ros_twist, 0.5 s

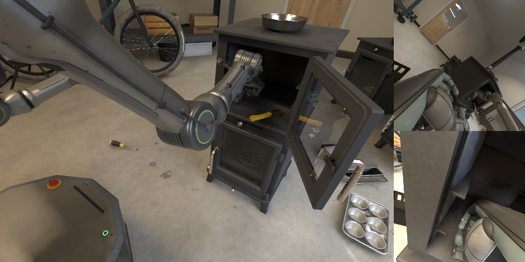R 812 -265 504, 9 21 -97, 100 -2 9, 7, tips 21 38 127, 22 71 130, 8 53 83, -12 49 74, -26 48 67. L 581 72 602, 0 -100 0, -100 0 1, 19, tips 20 -30 128, 20 -82 130, 7 -51 88, -12 -48 78, -26 -47 71. Camera 55 -580 921, 66 46 -59, 59 -81 3

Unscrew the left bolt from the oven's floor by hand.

right_twist: {linear: {x: 0.000, y: 0.000, z: 0.000}, angular: {x: 0.00, y: 0.00, z: 0.00}}
right_gripper: {position: 0.000}
right_thumb: {thumb_x: -0.003, thumb_y: 0.024, thumb_z: -0.004}
right_index: {index_x: 0.004, index_y: -0.023, index_z: -0.007}
right_middle: {middle_x: 0.000, middle_y: 0.000, middle_z: 0.000}
right_ring: {ring_x: 0.000, ring_y: 0.000, ring_z: 0.000}
right_little: {little_x: 0.000, little_y: 0.000, little_z: 0.000}
left_twist: {linear: {x: -0.001, y: 0.000, z: 0.000}, angular: {x: 0.00, y: 0.00, z: 0.00}}
left_gripper: {position: 0.020}
left_thumb: {thumb_x: 0.000, thumb_y: 0.000, thumb_z: 0.000}
left_index: {index_x: 0.000, index_y: 0.000, index_z: 0.000}
left_middle: {middle_x: 0.000, middle_y: 0.000, middle_z: 0.000}
left_ring: {ring_x: 0.000, ring_y: 0.000, ring_z: 0.000}
left_little: {little_x: 0.000, little_y: 0.000, little_z: 0.000}
